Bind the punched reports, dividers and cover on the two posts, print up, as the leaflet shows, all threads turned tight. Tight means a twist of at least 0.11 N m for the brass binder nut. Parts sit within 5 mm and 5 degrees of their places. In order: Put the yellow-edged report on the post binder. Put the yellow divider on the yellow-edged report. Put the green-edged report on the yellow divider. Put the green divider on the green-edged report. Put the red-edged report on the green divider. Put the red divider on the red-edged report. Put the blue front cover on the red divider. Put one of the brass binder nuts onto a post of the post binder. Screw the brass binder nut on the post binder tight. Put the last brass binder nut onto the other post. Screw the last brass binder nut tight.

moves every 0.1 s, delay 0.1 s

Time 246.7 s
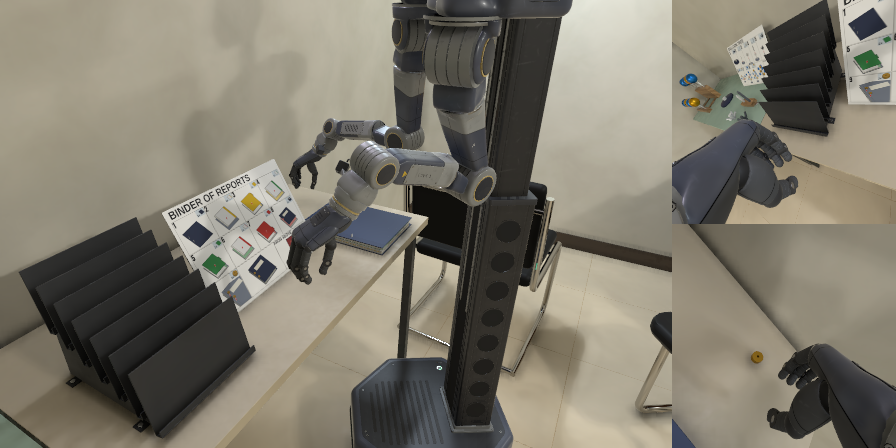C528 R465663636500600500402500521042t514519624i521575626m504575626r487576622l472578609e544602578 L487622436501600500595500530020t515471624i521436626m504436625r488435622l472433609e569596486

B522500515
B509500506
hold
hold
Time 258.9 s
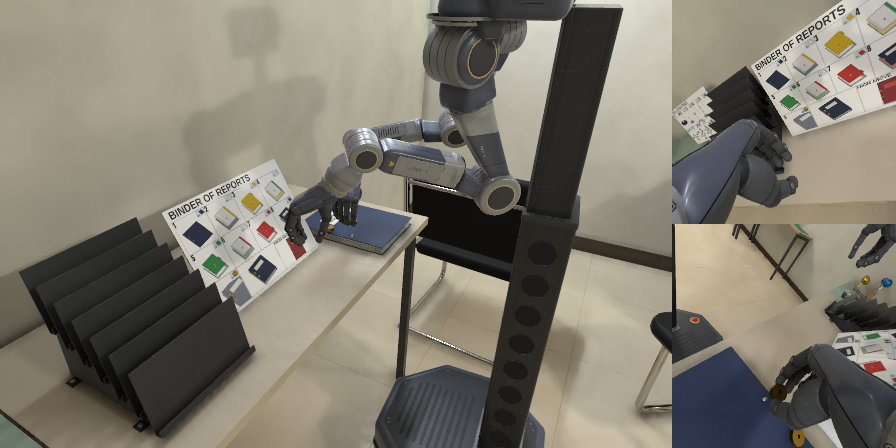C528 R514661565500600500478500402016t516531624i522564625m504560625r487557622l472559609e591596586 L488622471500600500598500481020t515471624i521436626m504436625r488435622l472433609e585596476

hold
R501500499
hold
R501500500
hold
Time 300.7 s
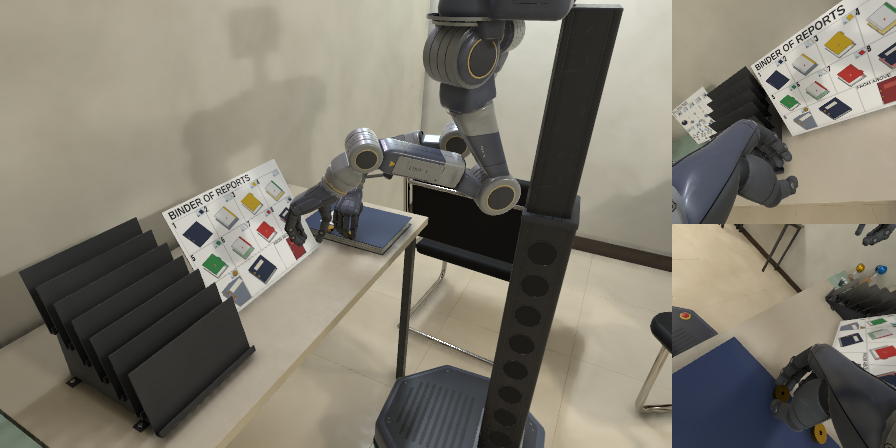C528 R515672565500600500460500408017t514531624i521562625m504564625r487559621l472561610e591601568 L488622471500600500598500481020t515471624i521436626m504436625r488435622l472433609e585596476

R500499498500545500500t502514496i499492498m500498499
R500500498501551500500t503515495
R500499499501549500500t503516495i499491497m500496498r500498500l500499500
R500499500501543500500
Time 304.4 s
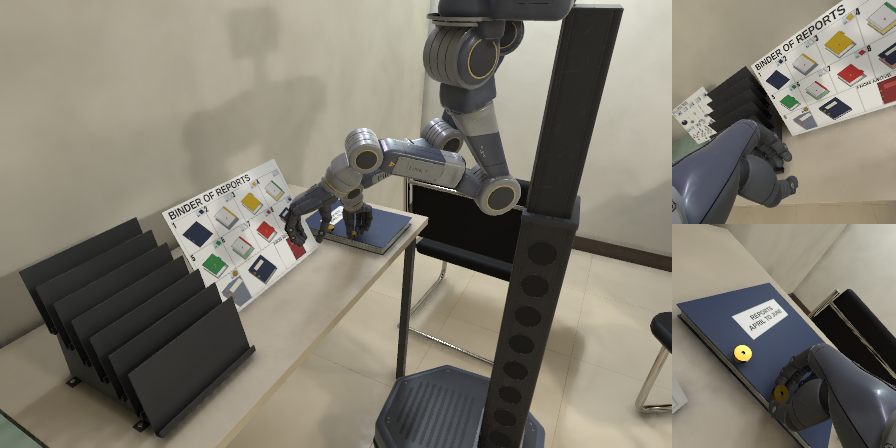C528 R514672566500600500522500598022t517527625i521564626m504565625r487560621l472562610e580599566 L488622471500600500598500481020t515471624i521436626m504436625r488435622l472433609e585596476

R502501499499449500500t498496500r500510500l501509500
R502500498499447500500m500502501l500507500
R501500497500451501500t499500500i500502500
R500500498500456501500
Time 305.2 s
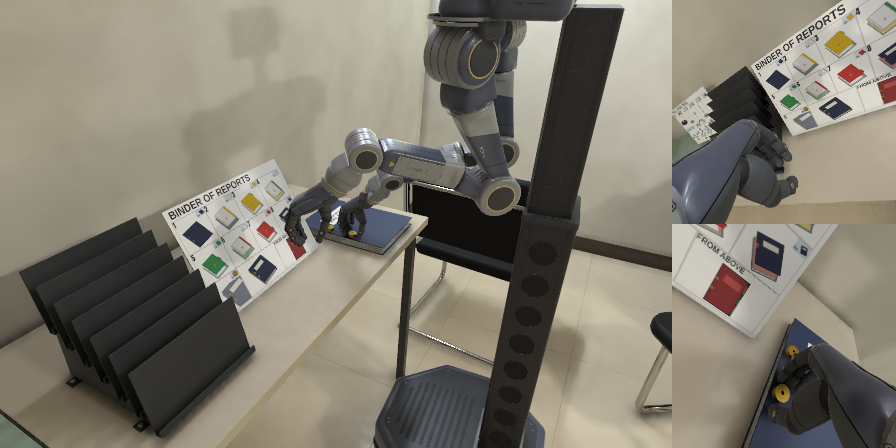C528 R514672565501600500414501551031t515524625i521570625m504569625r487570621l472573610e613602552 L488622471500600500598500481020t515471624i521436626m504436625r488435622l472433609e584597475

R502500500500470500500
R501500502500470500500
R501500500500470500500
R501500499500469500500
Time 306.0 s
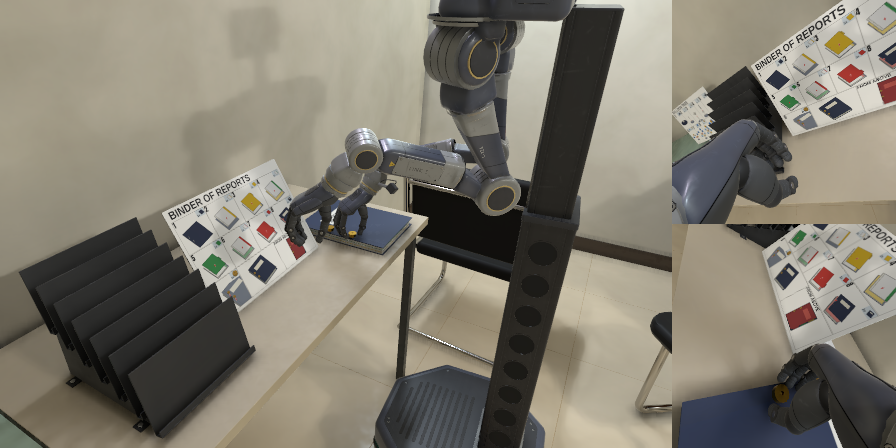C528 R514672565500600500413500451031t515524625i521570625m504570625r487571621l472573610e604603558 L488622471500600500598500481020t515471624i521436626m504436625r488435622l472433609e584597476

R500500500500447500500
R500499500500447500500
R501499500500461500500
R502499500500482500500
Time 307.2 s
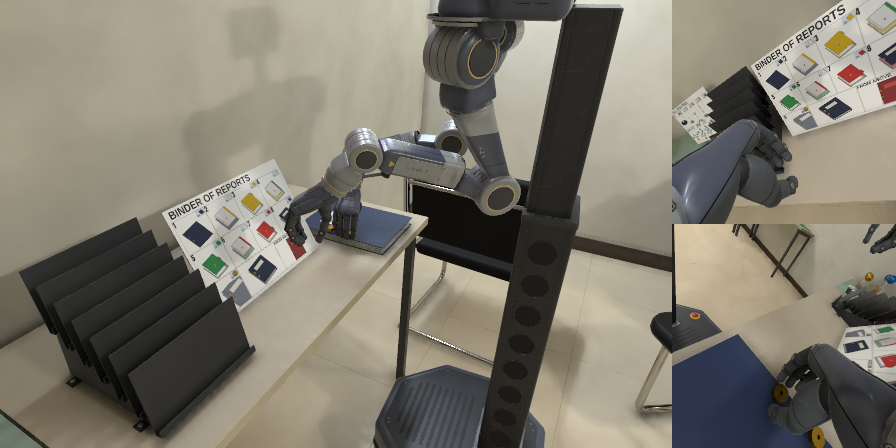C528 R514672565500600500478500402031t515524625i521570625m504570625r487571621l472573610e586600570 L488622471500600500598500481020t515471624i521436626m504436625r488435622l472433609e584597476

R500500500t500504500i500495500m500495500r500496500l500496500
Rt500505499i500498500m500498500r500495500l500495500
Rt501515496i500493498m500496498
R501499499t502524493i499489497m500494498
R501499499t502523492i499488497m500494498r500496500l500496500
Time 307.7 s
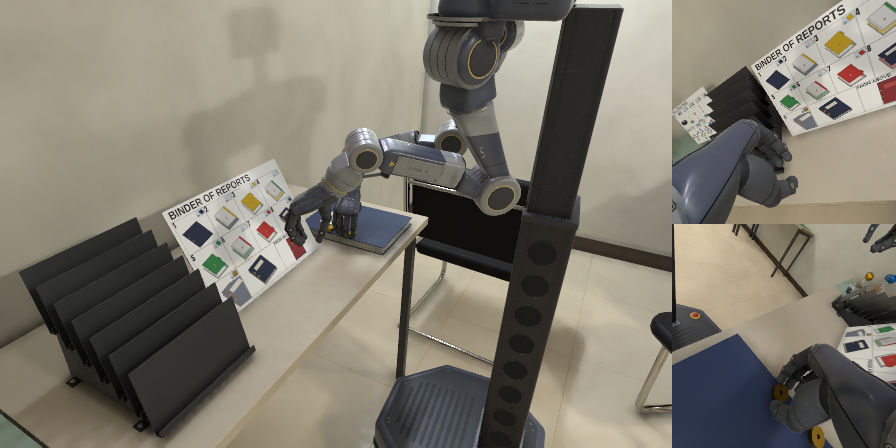C528 R514672566500600500478500402020t515530623i521565624m504566624r487566621l472568610e585600570 L488622471500600500598500481020t515471624i521436626m504436625r488435622l472433609e584597476

hold
Rt503522492i500488496m500496499r500497500l501496500
Rt503523492i500487496
R500499497500504500500t503524491i499485496m500495499r500498500l500498500
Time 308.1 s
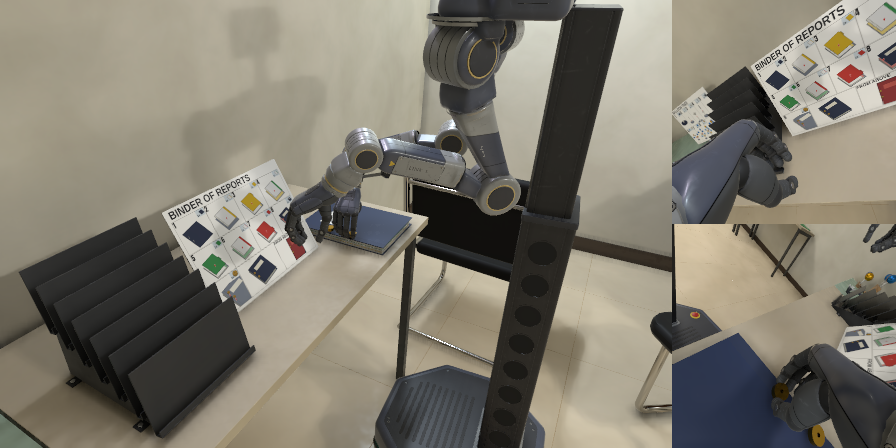C528 R514672566500600500478500402016t515532623i521565625m504563624r487562621l472564610e585600570 L488622471500600500598500481020t515471624i521436626m504436625r488435622l472433609e585596476

R501499497500521500500t504525490
R501499497500538500500
R501500498500545500500
R500499498500542501500
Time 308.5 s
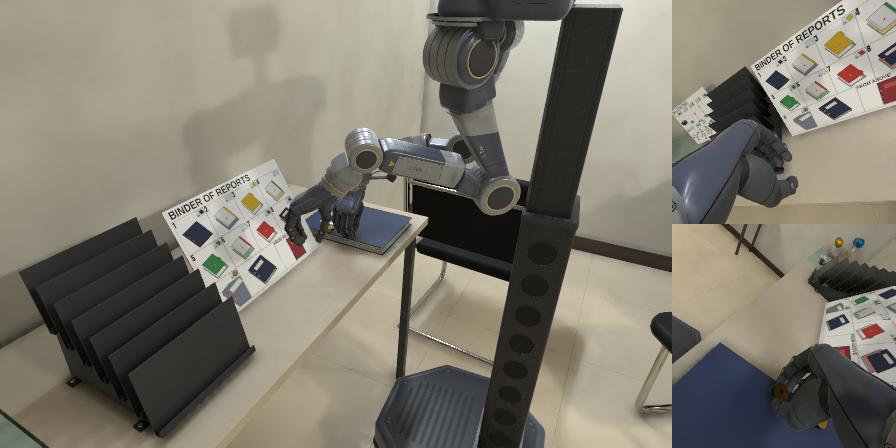C528 R514672566500600500443500418016t515532624i520564625m504562624r487560621l472562610e593602565 L488622471500600500598500481020t515471624i521436626m504436625r488435622l472433609e585596476

R500499498500526501500
hold
hold
hold
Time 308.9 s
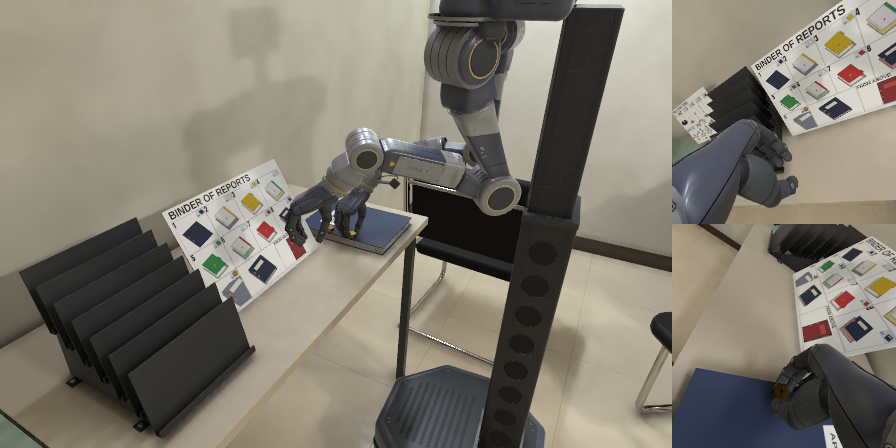C528 R514672565500600500421500439016t515532624i520564625m504562624r487560621l472562610e603603559 L488622471500600500598500481020t515471624i521436626m504436625r488435622l472433609e584597476

R500499498500520500500
R500500498501538499500
R500500498501541500500
R500500499500537501500
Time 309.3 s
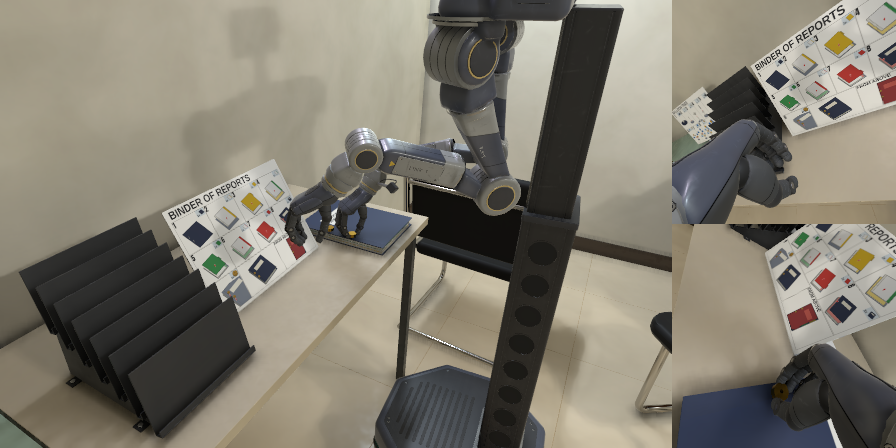C528 R514672565501600500403501477016t514533623i520564625m504562624r487560621l472562610e611602554 L488622471500600500598500481020t515471624i521436626m504436625r488435622l472433609e584597476

R499500499500530501500
R498499499500517501500
hold
hold
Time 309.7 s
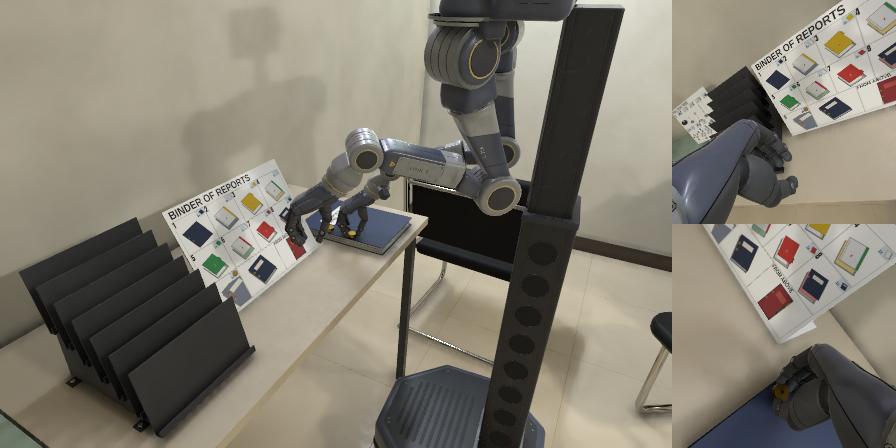C528 R514672565500600500400500504016t513532623i521564625m504563625r487560621l472562610e614602552 L488622471500600500598500481020t515471624i521436626m504436625r488435622l472433609e584597475

R499499500
R499499500501504500500
R499500500500515499500
R499500500500525500500t507525490i500486495m501495498
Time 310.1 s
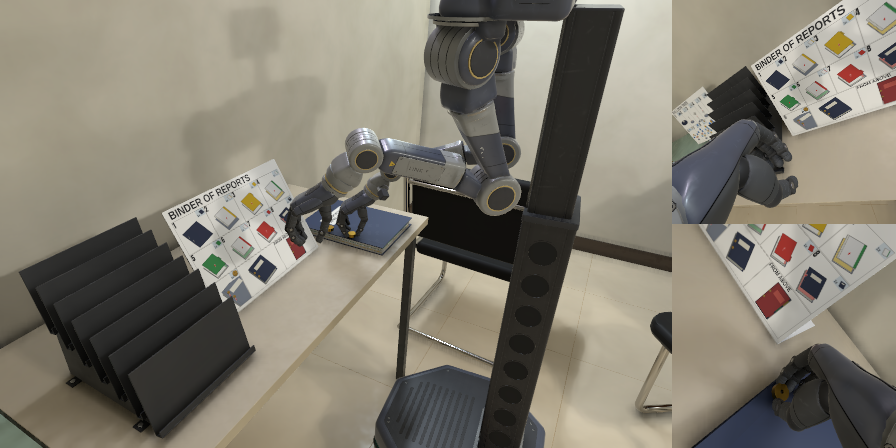C528 R514672565500600500400500509016t513532623i521564625m504563625r487560621l472562610e614602552 L488622471500600500598500481020t515471624i521436626m504436625r488435622l472433609e584597475

R500500500500530500500
R499500500500532500500
R499500500501533500500
R499499501501529500500
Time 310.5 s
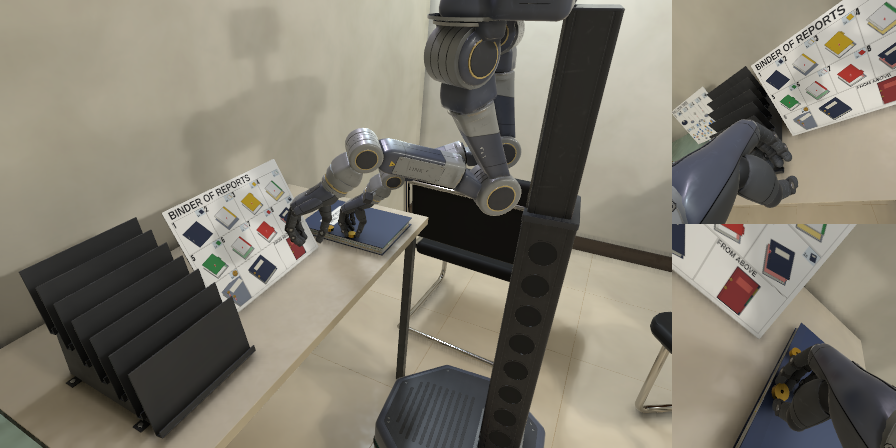C528 R514672565501600499414501551016t513532623i522563625m504564625r487560621l472562610e614602554 L488622471500600500598500481020t515471624i521436626m504436625r488435622l472433609e584597475

R500499502501517500500t508524491m500492497
hold
R501499503
hold
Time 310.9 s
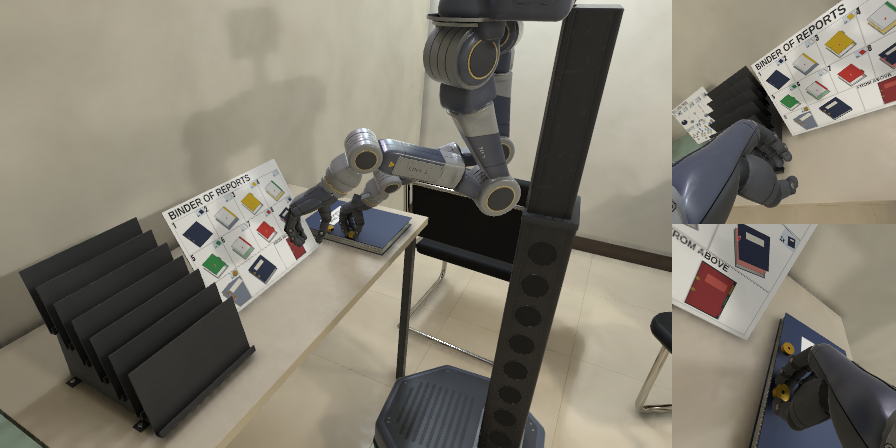C528 R514672564500600500426500567015t514533623i522562625m504564625r487560621l472562610e610603557 L488622471500600500598500481020t515471624i521436626m504436625r488435622l472433609e584597475

R500499503500508500500
R500500503500526500500
R501499503500533500500t509525490
R501499503501522500500
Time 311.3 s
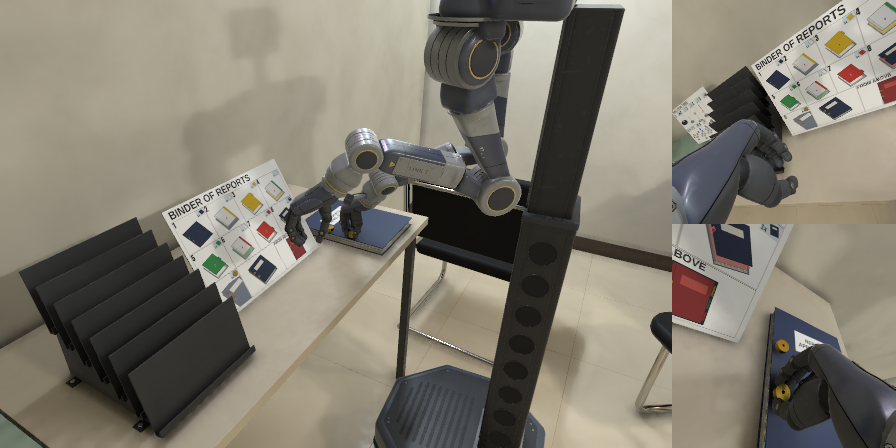C528 R514672564500600500443500582015t513533623i522562625m504564625r487560621l472562610e606603559 L488622471500600500598500481020t515471624i521436626m504436625r488435622l472433609e584597475

hold
R502499502
hold
R502499502500507500500t511524490m500491496
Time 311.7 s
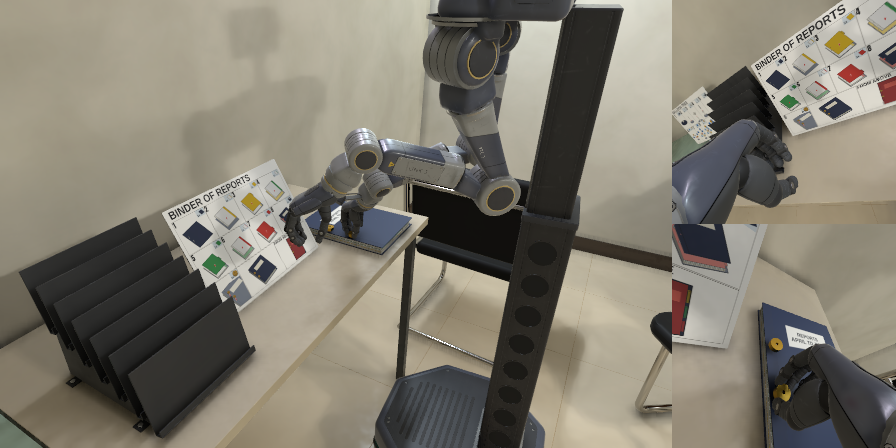C528 R513672565500600500453500588015t513533623i523562625m504565625r487560621l472562610e601603561 L488622471500600500598500481020t515471624i521436626m504436625r488435622l472433609e584597476

R502499502500523500500
R502499502500531500500e464495512
R502499502500520499500
R503499502500507499500
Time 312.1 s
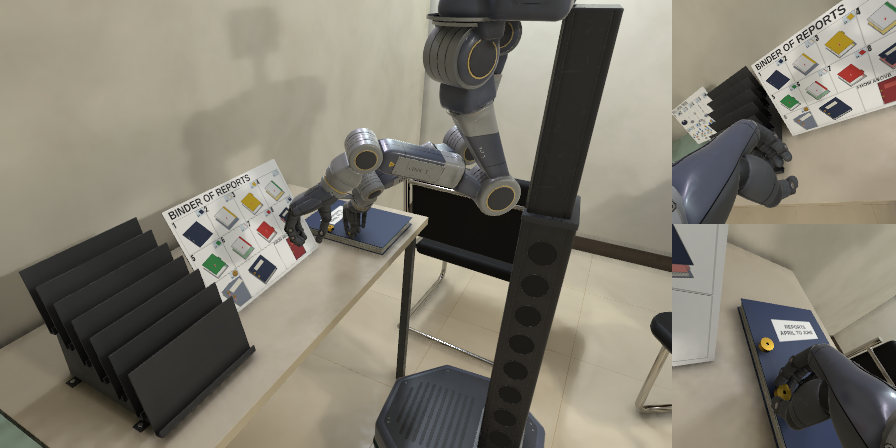C528 R513672565500600500481500598010t520537623i522559624m503565625r487560621l472562610e592602564 L488622471500600500598500481020t515471624i521436626m504436625r488435622l472433609e584597476

Rt499518493i498490496m502487495r500498500l500498500
Rt493511495m502492498
R503496499t493510496r500498500l500498500
R502488498500499500500i500491497r500498500l500498500
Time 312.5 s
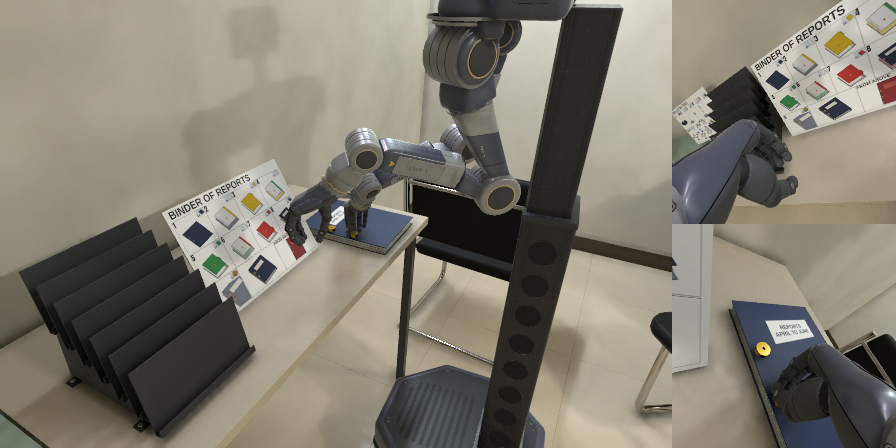C528 R513672566500600500484500599000t525549618i520557623m504560624r487559621l472561610e590601564 L488622471500600500598500481020t515471624i521436626m504436625r488435622l472433609e585596476

R502483499500496500500t494509496
R502486499500492500500t496507497i501491497m500497499
R502491500500488500500t493484506i501502502m499504503r500503500l500503500
R501494500500485500500
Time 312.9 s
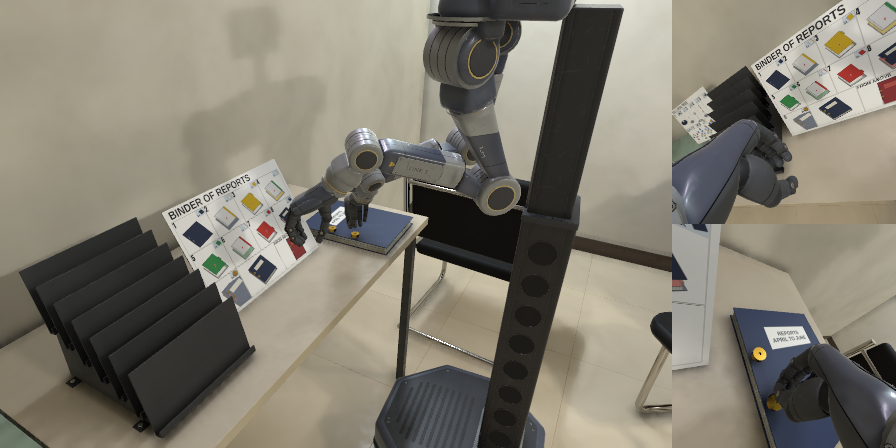C528 R514666565500600500475500597000t521549619i520558624m505555622r487557621l472559610e594602564 L488622471500600500598500481020t515471624i521436626m504436625r488435622l472433609e585596476

R502497500500484500500t495484504i500505501m499507502r500506500l500506500
R502499500500483500500
R502499499500483500500t500494500i500505500m500505500r500505500l500505499
R503499499500483500500t500496500i500504500m500504500r500504500l500504499
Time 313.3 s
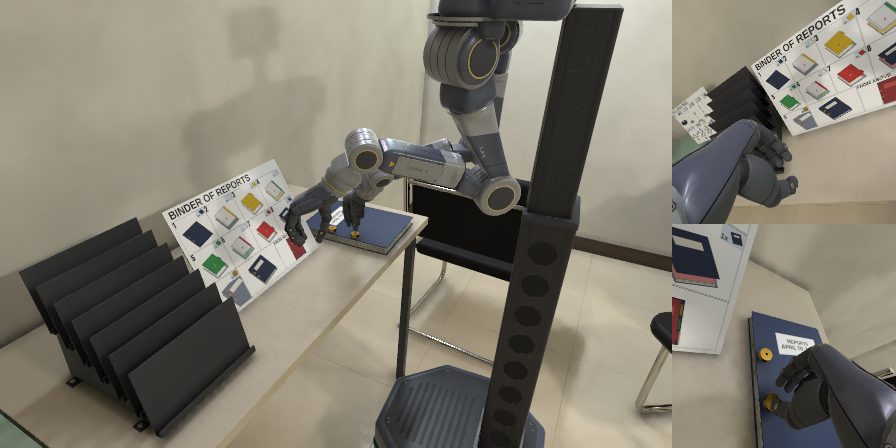C528 R514665565501600500452501588016t515531624i521563625m504563625r487563621l472565610e602603561 L488622471500600500598500481020t515471624i521436626m504436625r488435622l472433609e584596476

R503499500500483501500t500494500i500505500m500506500r500505500l500506500
R502499499500483501500i500504500r500504500
R502499499500483500500t500494500i500505500m500505500r500505500l500505500
R502499499500482500500t500495500i500505500m500504500r500505500l500504500
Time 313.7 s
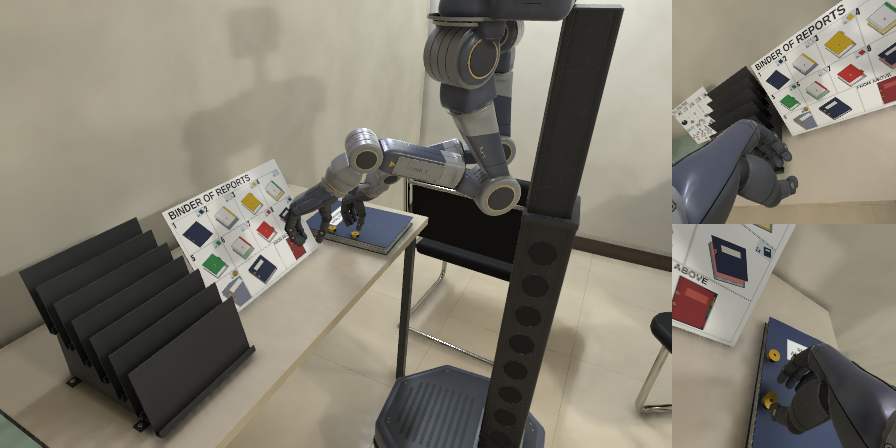C528 R515665565500600500431500572028t515525624i521568625m504569625r487569621l472571609e611602556 L488622471500600500598500481020t515471624i521436626m504436625r488435622l472433609e584596476

R502499500500485500500
hold
R502499500500498501500
R501499500
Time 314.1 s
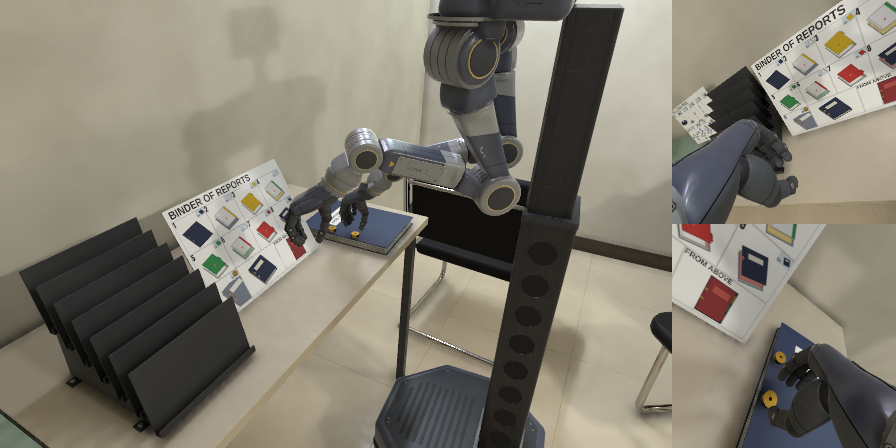C528 R516664565500600500420500560036t515521624i521573625m504572625r487573621l472575609e615602553 L488622471500600500598500481020t515471624i521436626m504436625r488435622l472433609e584597476

hold
R501502499t500501500i500499500r500499500
R502510498
R503516497t500502500r500498500l500498500
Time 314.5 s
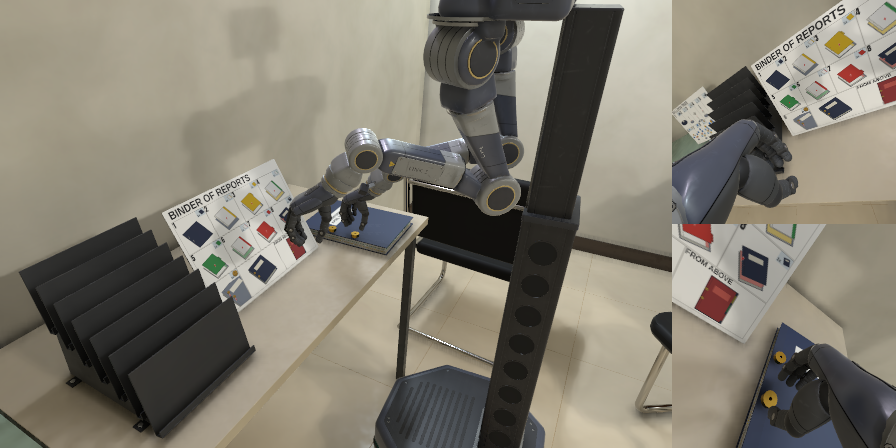C528 R516666565500600500420500560035t515522624i521572625m504572625r487573621l472575609e615602553 L488622471500600500598500481020t515471624i521436626m504436625r488435622l472433609e584597476

R502516498t501508499i500496500m501498500
R501513499t500501500i500499500m501500500
Rt500508498i500495499m500497499
Rt499497501i500501500m500499500
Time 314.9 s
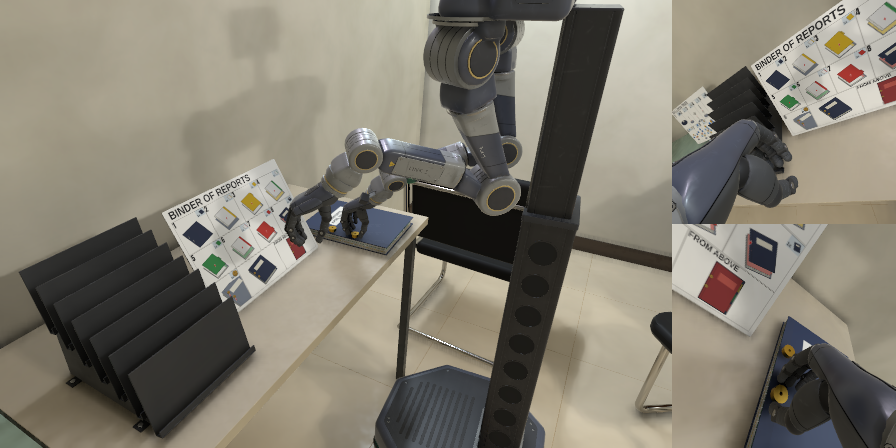C528 R516672564500600500420500560030t515526624i521570625m504571625r487571621l472573609e614602553 L488622471500600500598500481020t515471624i521436626m504436625r488435622l472433609e584596476

hold
hold
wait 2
R502500500
hold
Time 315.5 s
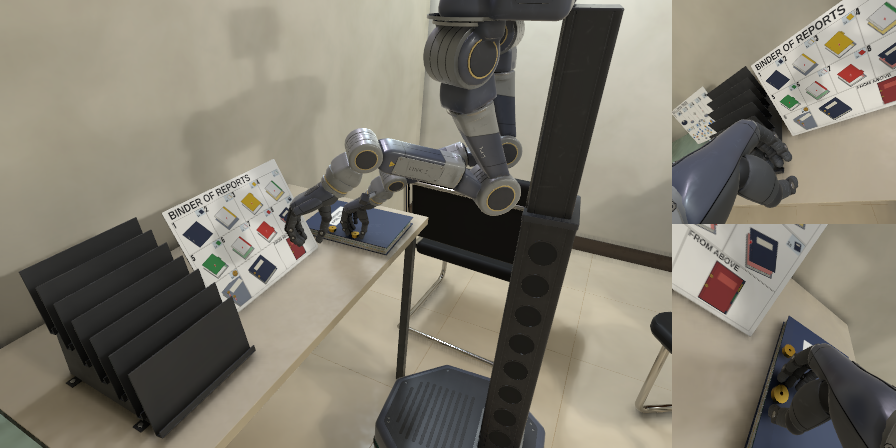C528 R516672564500600500420500560032t515524625i521570625m504570625r487571621l472573609e614602553 L488622471500600500598500481020t515471624i521436626m504436625r488435622l472433609e584596476

hold
Rt500503500i500498500m500498500r500498500l500497500
Rt500505500i500495500m500495500r500496500l500495500
Rt500502500i500498500m500498500r500495500
Rt501507498i500497499m500499499
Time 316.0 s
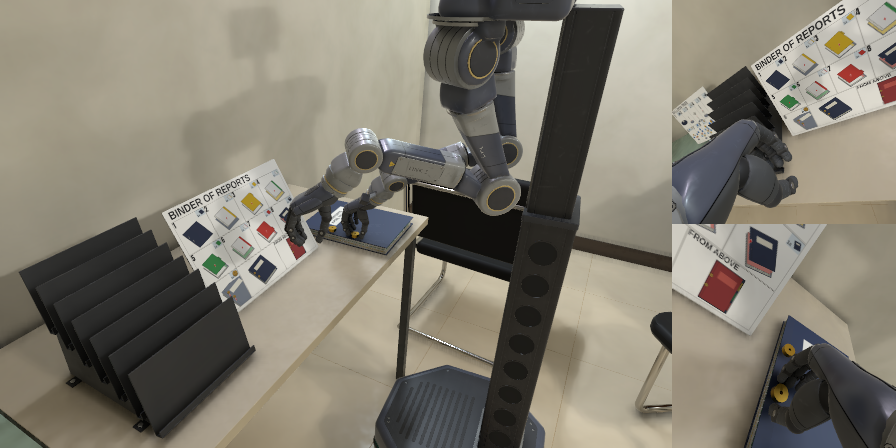C528 R516672564500600500420500560027t515526625i521568625m504568625r487569621l472570609e615602553 L488622471500600500598500481020t515471624i521436626m504436625r488435622l472433609e584596476

Rt501515496i500493498m500497499r500495500l501495500
Rt502522493i500489497m500495498
Rt503526490i500488496m500493498
Ri499487497
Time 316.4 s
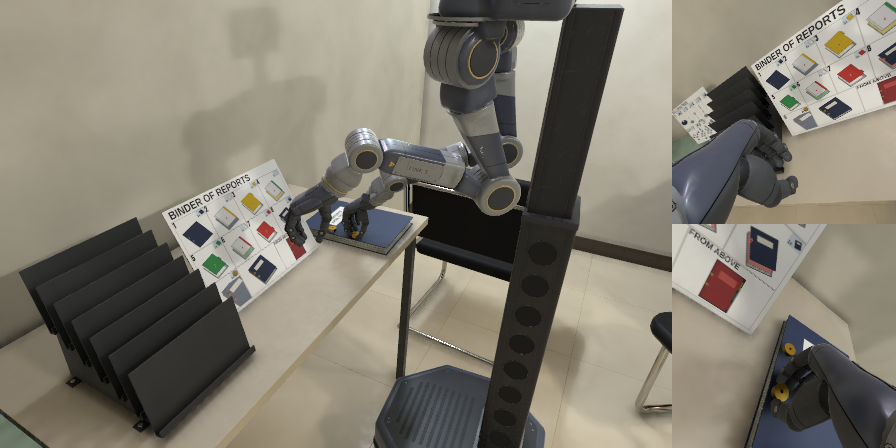C528 R517672564500600500420500560018t515532623i521565624m504564624r487563621l473565609e615602553 L488622471500600500598500481020t515471624i521436626m504436625r488435622l472433609e584597476

R499499500500501500500t503524491i499486496r500499500
R499499500500509500500
R499499501500518500500
R499499501500524500500
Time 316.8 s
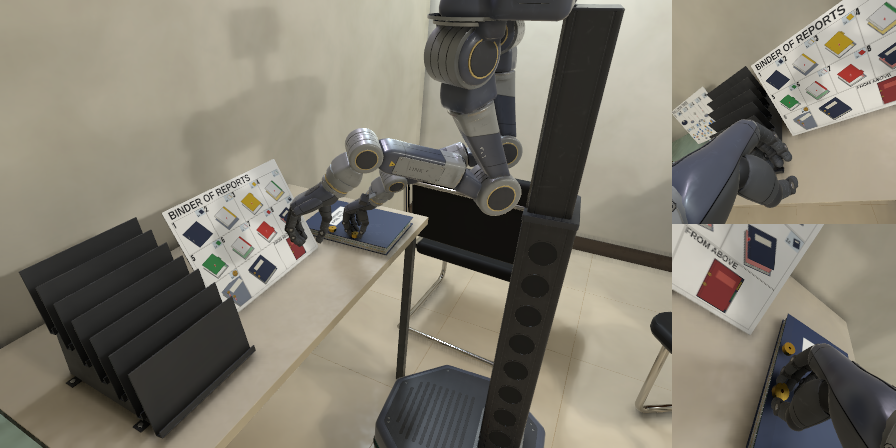C528 R517672564500600500423500564017t515533623i521565625m504564624r487562621l473564609e614602554 L488622471500600500598500481020t515471624i521436626m504436625r488435622l472433609e584596475

R500499502501525500500t504525490i499485495m500492498r500498500l500498500
R500499502501518500500
hold
Rt508525490
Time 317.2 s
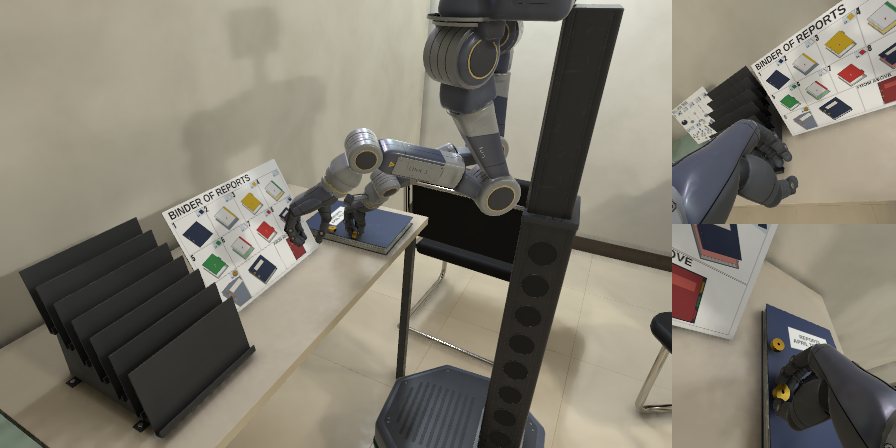C528 R516672564500600500446500584015t511533623i522563625m504564625r487560621l473562609e606603559 L488622471500600500598500481020t515471624i521436626m504436625r488435622l472433609e584597475

hold
R501499502500501500500t509525490
R501499502500512500500
R501499502500524500500
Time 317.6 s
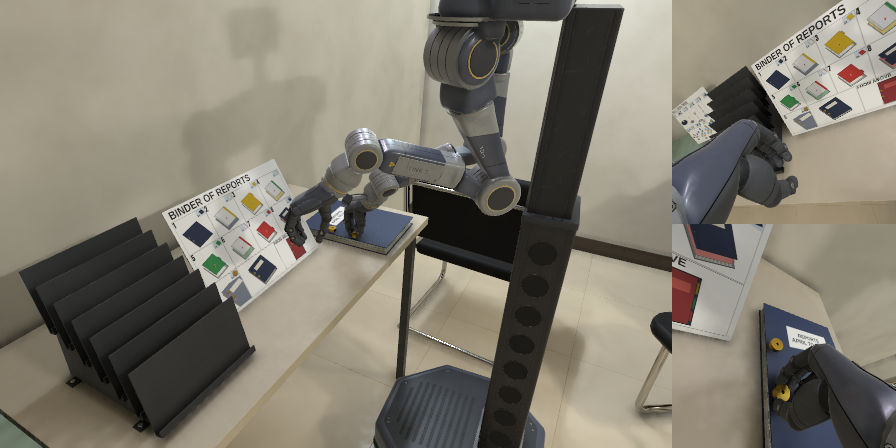C528 R516672564500600500450500586015t512533623i522563625m504564625r487560621l473562609e605603560 L488622471500600500598500481020t515471624i521436626m504436625r488435622l472433609e584596476

R501499502500520500500t510525490
R502499503500509499500
hold
R503499502500502500500t513526490i498488496m501492497
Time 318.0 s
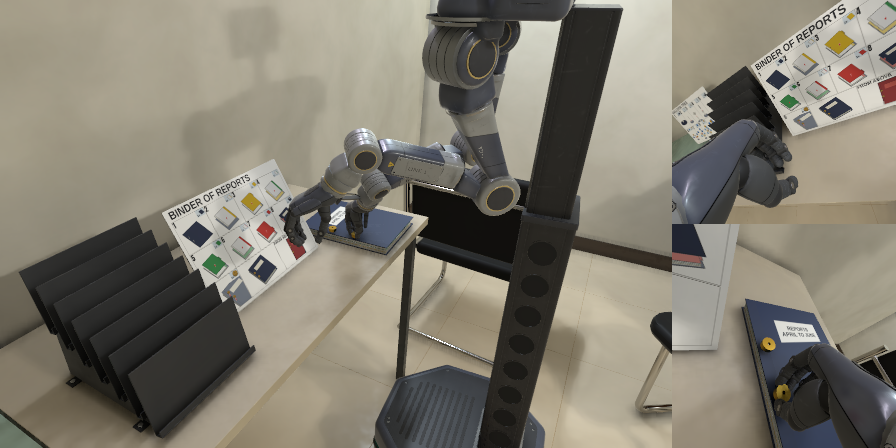C528 R516672564500600500469500595015t510533623i522562624m504564625r487560621l473562609e597602563 L487622471500600500598500481020t515471624i521436626m504436625r488435622l472433609e584596476

R503499502
Rt511522492i498490497m501492497
R502499502500500500500t504509498i499495499m500496499
R502499502500498500500t499499500i500500499m499500500
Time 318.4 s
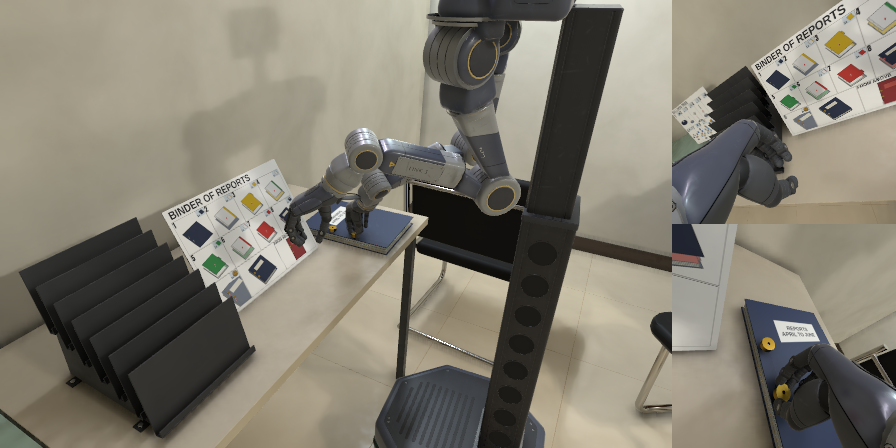C528 R516672564500600500469500595015t511533623i522562625m504565625r487560621l473562609e597602563 L488622471500600500598500481020t515471624i521436626m504436625r488435622l472433609e584596476

R503500502500496499500t499498500i500502500m500502500r500502500l500502500
R504500503500495499500t500498500i500503500m500503500r500504500l500504500
R504500502500482500500t500497500i500504500m500504500r500505500l500505500
R503500500499465500500t502494500i499506500r500508500l500509500
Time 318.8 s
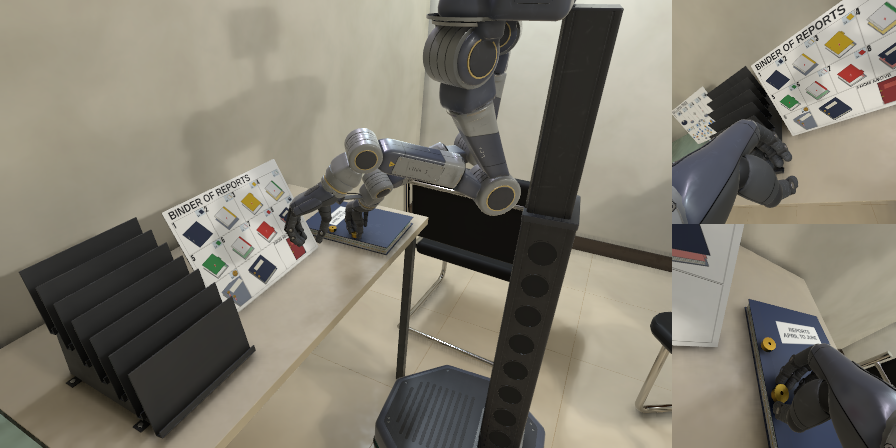C528 R516672565501600500461500592022t511529624i522565625m504567625r487563621l473565609e600603562 L488622471500600500598500481020t515471624i521436626m504436625r488435622l472433609e584596476

R502500499500458500500t504494500m500502500
R501499499500459501500t504496500i499502500
R501499500500463501500r500502500e519496487
R501500501500467501500
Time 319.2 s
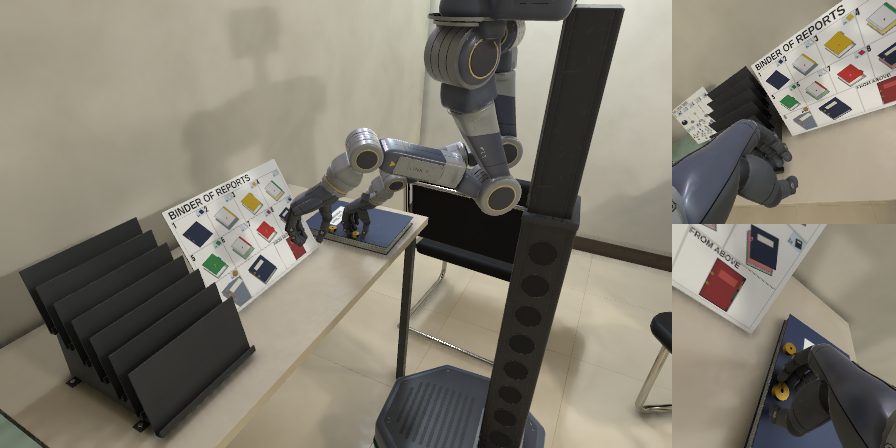C528 R517672565501600499413501549031t514524624i521570625m504570625r487570621l473572609e616601552 L488622471500600500598500481020t515471624i521436626m504436625r488435622l472433609e584596476

R500500500500469501500
R501500501501470501500t500500501
R501499500501470500500
R501499499500470500500
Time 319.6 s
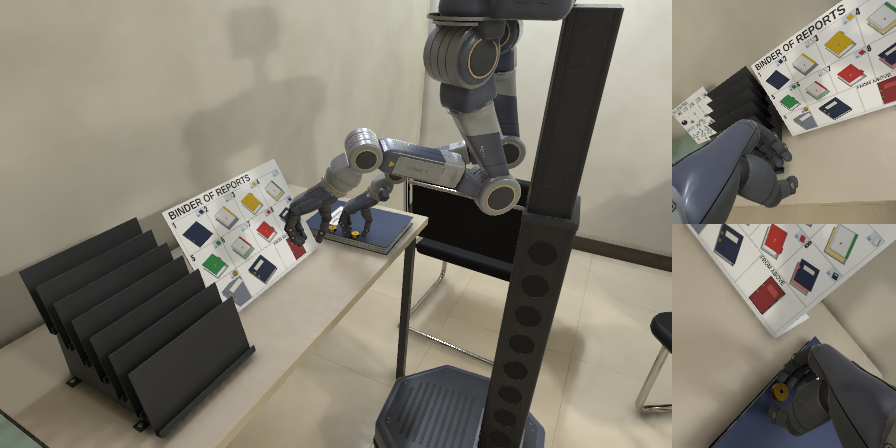C528 R517672565500600500401500511031t515523624i521570625m504570625r487570621l473573609e617601552 L488622471500600500598500481020t515471624i521436626m504436625r488435622l472433609e584596476

R501499499500473500500
R501499499500484501500
hold
hold
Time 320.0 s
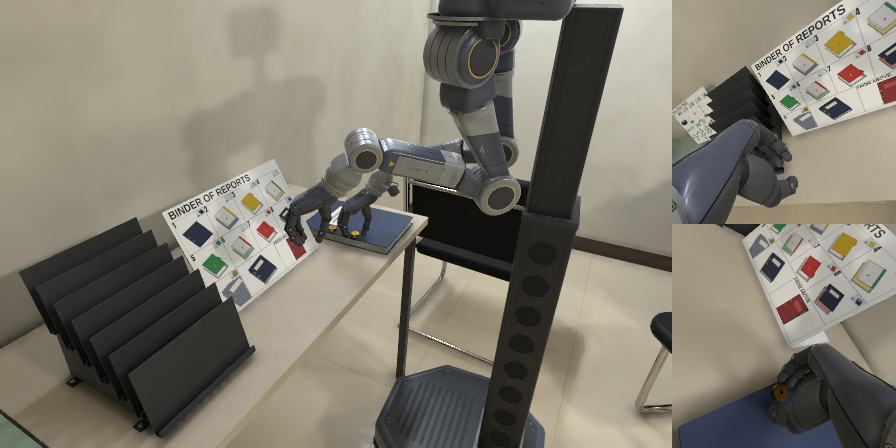C528 R517672565500600500402500480031t515524625i521570625m504570625r487571621l473573609e614602553 L488622471500600500598500481020t515471624i521436626m504436625r488435622l472433609e584596476

R500500499t500503500m500498500r500499500l500499500
Rt500506500i500497501m500495500r500495500l500496500
Rt500506500m500495500
Rt500506500i500496500m500495500r500495500l500495500
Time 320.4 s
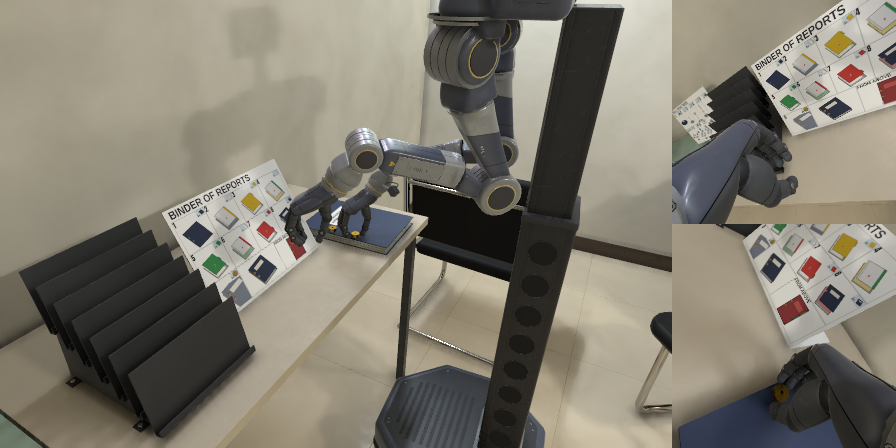C528 R517672565500600500402500480024t515528625i521568626m504566625r487567621l473569609e614602553 L488622471500600500598500481020t515471624i521436626m504436625r488435622l472433609e584596476

Rt500506500i500494500m500495500r500495500l500495500
Rt500501500i500494500m500495500r500496500l500495500
Rt500500499i500494500m500499500r500495500l500495500
Rt501510497i500496499m501498499r500495500l500495500
Rt502519494i499494497m501497498
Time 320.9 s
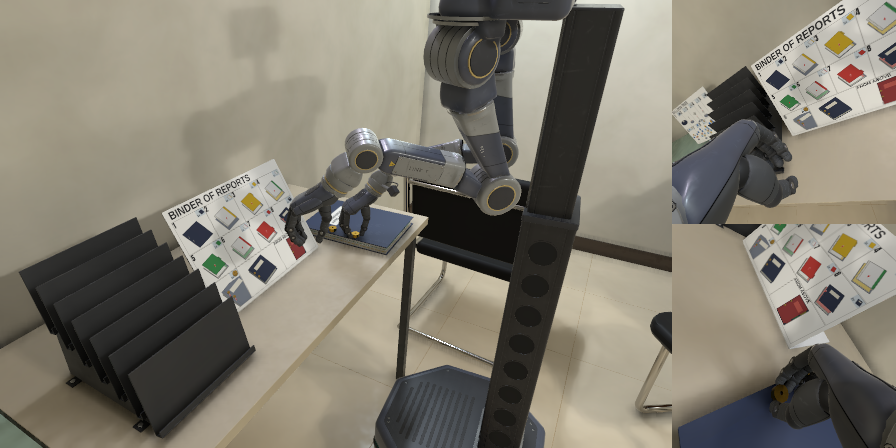C528 R516672565500600500402500480019t515528625i521563626m504562626r487560621l473562609e614602553 L488622471500600500598500481020t515471624i521436626m504436625r488435622l472433609e584596476

R501500499t502525492i499491496m500495498
R496499498500502500500
R490499497500505500500t502522493i500490497m500494498
R486499497500506500500t503522493
